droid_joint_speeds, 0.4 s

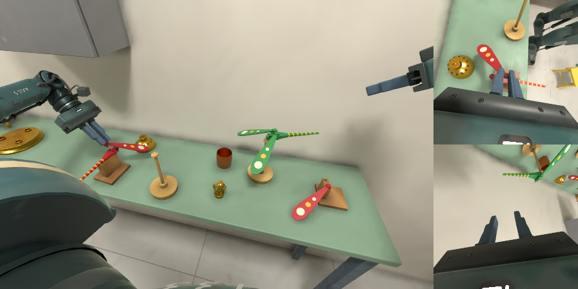R joints 71 8 -17 70 -122 93 153, 640 -67 1123, 39 67 -63, -86 51 1, 36. L joints 52 88 -61 53 -52 99 -114, 332 601 917, 10 -60 -79, -98 -18 1, 11. Torso joints 358. Base. Head 30 40. Camera 103 43 1296, 66 39 -64, 50 -86 0

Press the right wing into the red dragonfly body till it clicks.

[0.00, 0.00, 0.00, 0.00, 0.00, 0.00, 0.00, 0.67, -0.02, -0.12, 0.00, -0.12, -0.02, -0.02, -0.02, 1.00, 0.000, 0.000, 0.000, 0.000, 0.00, 0.00]
